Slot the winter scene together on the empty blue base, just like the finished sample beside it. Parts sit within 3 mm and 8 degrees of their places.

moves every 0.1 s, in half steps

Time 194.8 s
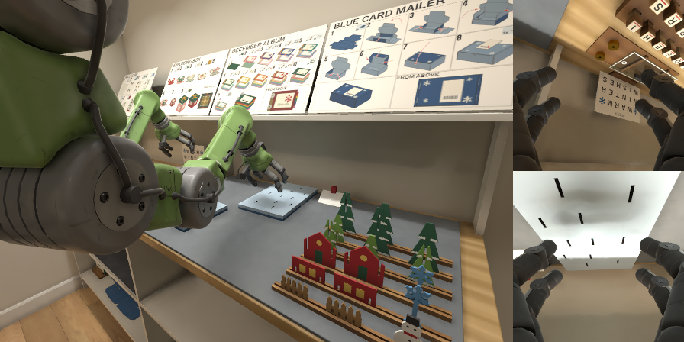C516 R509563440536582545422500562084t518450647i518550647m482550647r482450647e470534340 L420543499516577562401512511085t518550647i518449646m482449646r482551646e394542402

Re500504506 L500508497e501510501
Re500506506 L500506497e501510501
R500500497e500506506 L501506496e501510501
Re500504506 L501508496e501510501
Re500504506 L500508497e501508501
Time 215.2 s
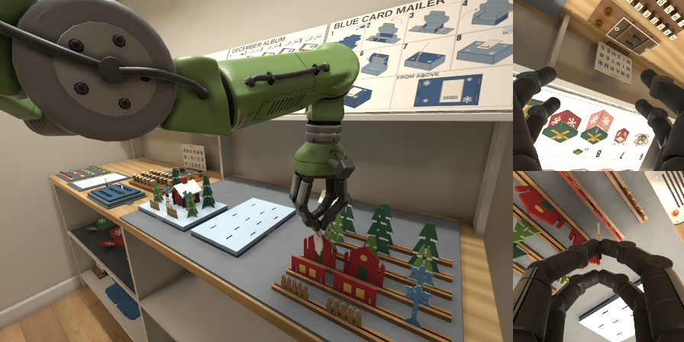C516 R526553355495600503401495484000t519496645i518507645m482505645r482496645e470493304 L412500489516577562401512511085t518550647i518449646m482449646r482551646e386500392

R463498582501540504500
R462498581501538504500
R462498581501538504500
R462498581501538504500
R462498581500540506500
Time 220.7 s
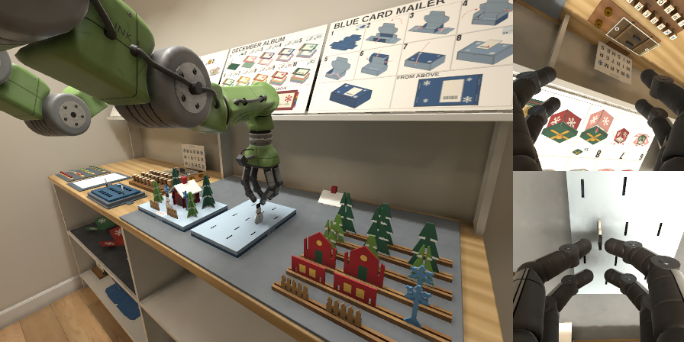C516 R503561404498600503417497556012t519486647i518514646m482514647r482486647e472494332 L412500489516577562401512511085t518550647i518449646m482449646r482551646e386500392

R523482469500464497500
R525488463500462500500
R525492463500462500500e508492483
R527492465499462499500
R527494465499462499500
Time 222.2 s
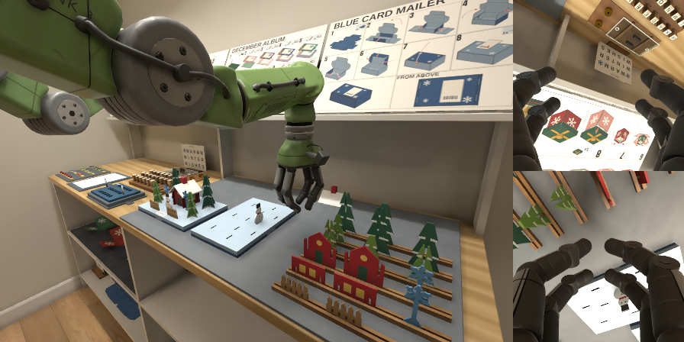C516 R524555377499600501410500455012t519486647i518514646m482514647r482486647e475492317 L412500489516577562401512511085t518550647i518449646m482449646r482551646e386500392

R527496465500462500500
R524498465500462500500
R524498465499462499500
R524498465499464499500
R521498467499468499500
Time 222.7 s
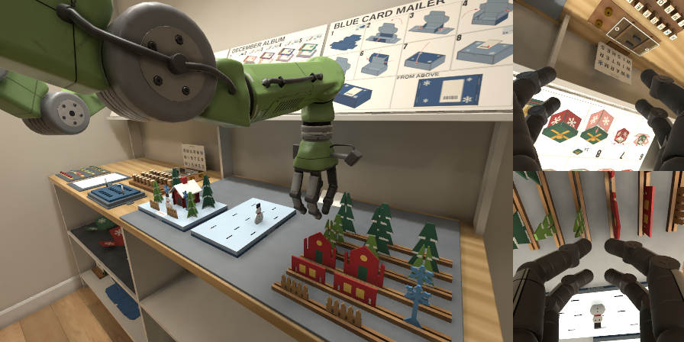C516 R531555368499600500431500427012t519486647i518514646m482514647r482486647e477491313 L412500489516577562401512511085t518550647i518449646m482449646r482551646e386500392

R513500479499480499500
hold
hold
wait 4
R499498499
hold
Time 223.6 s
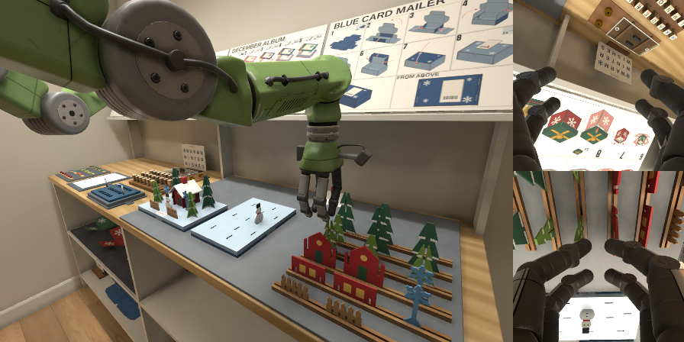C516 R533555366500600500438499422012t519486647i518514646m482514647r482486647e477490313 L412500489516577562401512511085t518550647i518449646m482449646r482551646e386500392

hold
R496506482501498501500e493498490 Le501502501
R491512466e484504479
R490526465501498499500e483512477
R493536473
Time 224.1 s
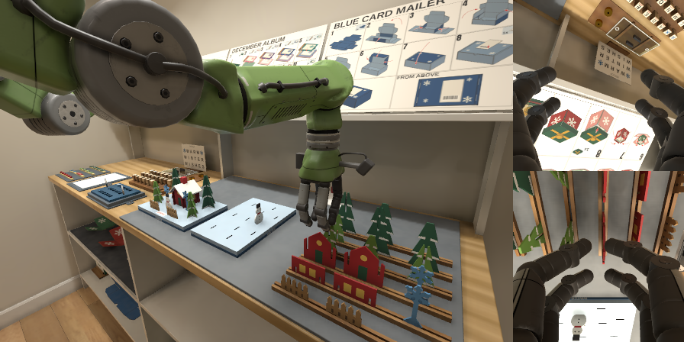C516 R531559361500600501439500421012t519486647i518514646m482514647r482486647e474491309 L412500489516577562401512511085t518550647i518449646m482449646r482551646e386500392

R496546484
R499544496
R500536500
R499524499
R500510497
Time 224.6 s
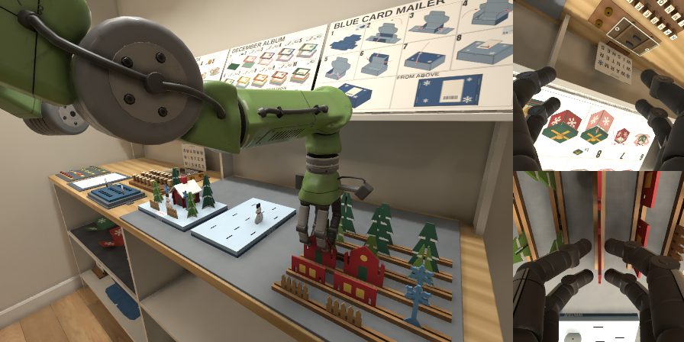C516 R531569360500600500439500421012t519486647i518514646m482514647r482486647e474495308 L412500489516577562401512511085t518550647i518449646m482449646r482551646e386500392

hold
hold
Rt500503500i500498500m500497500r500503500
Rt500505500i500495500m500495500r500505500
R499500499t500505500m500495500r500505500
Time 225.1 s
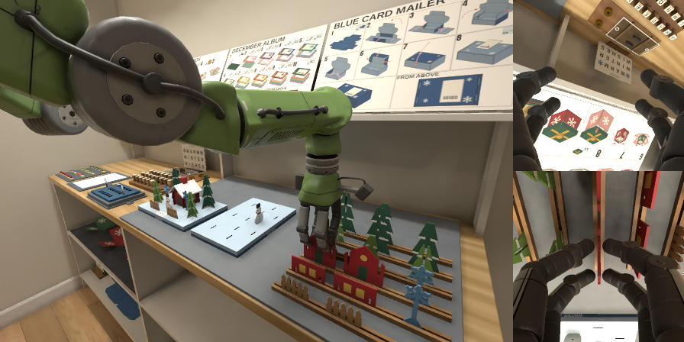C516 R531569359500600501439500421006t519490647i518511647m482511647r482489647e474495308 L412500489516577562401512511085t518550647i518449646m482449646r482551646e386500392

Rt500505500i500495500m500495500r500505500
Rt500505500i500495500m500495500r500505500
Ri500495500m500495500r500505500
Rt499512494i500483491m500483491r500517491
Rt499523485i500467477m500467477r500533477
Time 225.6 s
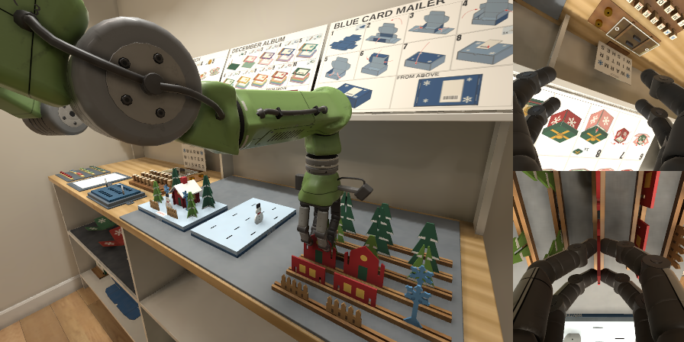C516 R531569359500600500439500421000t518494647i518507647m482507647r482493647e474495308 L412500489516577562401512511085t518550647i518449646m482449646r482551646e386500392

Rt500531477i500457464m500457464r500543464
Ri500458466r500542466
Rm500459466r500541467
R499492499
R499482499t500529480
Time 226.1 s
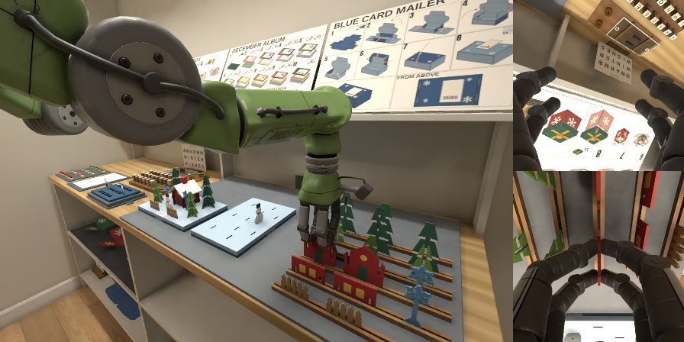C516 R531568360500600501439500421000t519495645i518507646m482506646r482494646e474495308 L412500489516577562401512511085t518550647i518449646m482449646r482551646e386500392

R499464499500506500500
R500448497500512500500
R497434500499524499500
R494426506497534497500
R484430516497538497500
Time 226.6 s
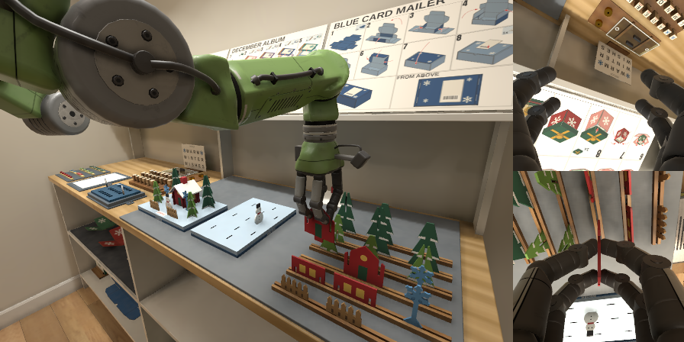C516 R530552361502600500424501435000t519495646i518507646m482506646r482494646e472491308 L412500489516577562401512511085t518550647i518449646m482449646r482551646e386500392

R475438528499538499500
R463456542499538499500
R456472552497538497500
R452486557497538497500
R451494558500538497500
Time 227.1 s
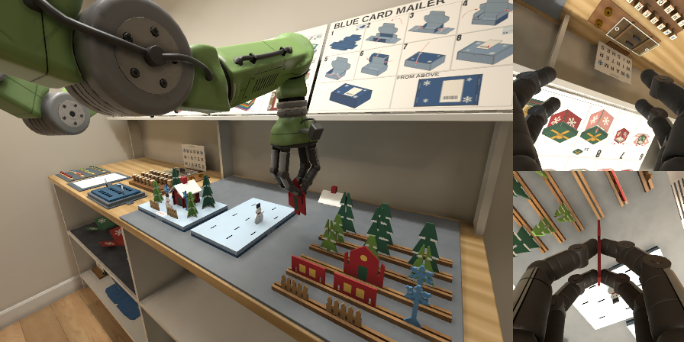C516 R520543374504600497406503465000t519495646i518507646m482506646r482494646e471489313 L412500489516577562401512511085t518550647i518449646m482449646r482551646e386500392

R451498558500538497500
R451498558500538497500
R451498558501538496500
R452500557501538496500
R452500557501538496500
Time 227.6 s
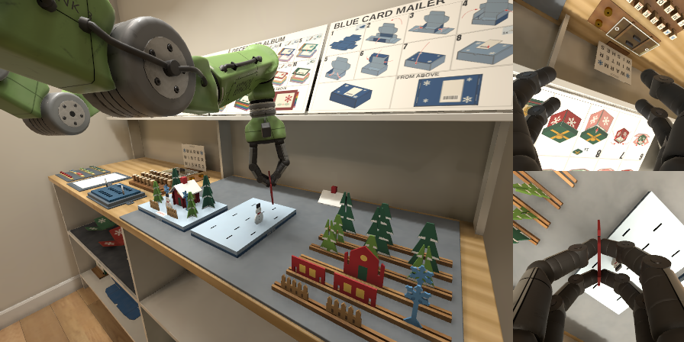C516 R507544390507600495400507500000t519495646i518507646m482506646r482494646e469490322 L412500489516577562401512511085t518550647i518449646m482449646r482551646e386500392

R451498558501538496500
R449500557503538497500
R452504557504538496500
R456516552503538494500
R459530547503538494500
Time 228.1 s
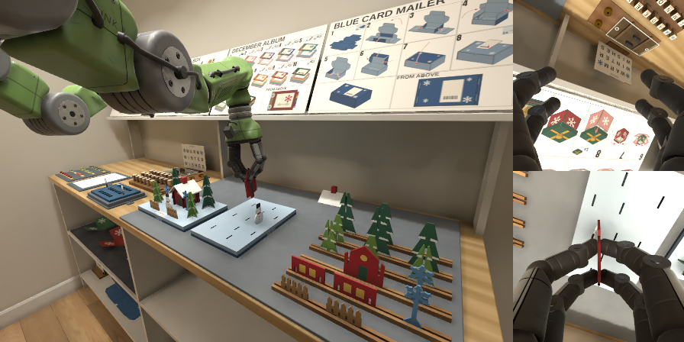C516 R494546405510599492407512535000t519495646i518507646m482506646r482494646e466489334 L412500489516577562401512511085t518550647i518449646m482449646r482551646e386500392

R468548535504538496500
R480562523504538496500
R490564510504532496500
R497556500503524497500
R501534496503514497500
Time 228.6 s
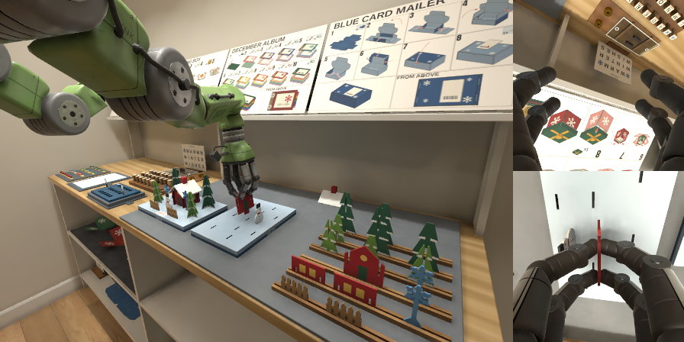C516 R490561410511599490421515560000t519495646i518507646m482506646r482494646e465492341 L412500489516577562401512511085t518550647i518449646m482449646r482551646e386500392

R501514496
hold
hold
hold
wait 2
R501500496
